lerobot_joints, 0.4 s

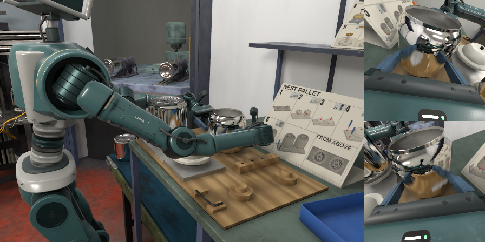R joints 52 20 -20 41 -82 82 -87, 627 -158 92, 17 92 -35, 98 -19 -1, 110. L joints 55 4 -31 38 -84 68 -83, 632 -19 91, 13 -93 -34, -99 -14 1, 110. Torso joints 458. Base. Camera -56 -995 497, 45 84 -31, 88 -47 0
{"right_j1.pos": 51.6, "right_j2.pos": 19.8, "right_j3.pos": -20.4, "right_j4.pos": 40.6, "right_j5.pos": -82.3, "right_j6.pos": 82.1, "right_j7.pos": -87.3, "right_grip.pos": 100, "left_j1.pos": 55.0, "left_j2.pos": 4.3, "left_j3.pos": -31.0, "left_j4.pos": 38.0, "left_j5.pos": -83.5, "left_j6.pos": 68.1, "left_j7.pos": -83.3, "left_grip.pos": 100, "t1.pos": 458.0, "forward.pos": 0.0, "left.pos": 0.0, "turn_left.pos": 0.0}

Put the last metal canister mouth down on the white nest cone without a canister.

{"right_j1.pos": 53.3, "right_j2.pos": 21.0, "right_j3.pos": -18.8, "right_j4.pos": 52.2, "right_j5.pos": -83.5, "right_j6.pos": 84.6, "right_j7.pos": -73.5, "right_grip.pos": 100, "left_j1.pos": 57.2, "left_j2.pos": 6.7, "left_j3.pos": -32.7, "left_j4.pos": 50.7, "left_j5.pos": -84.8, "left_j6.pos": 68.7, "left_j7.pos": -68.3, "left_grip.pos": 100, "t1.pos": 458.4, "forward.pos": 0.1, "left.pos": 0.0, "turn_left.pos": 0.0}
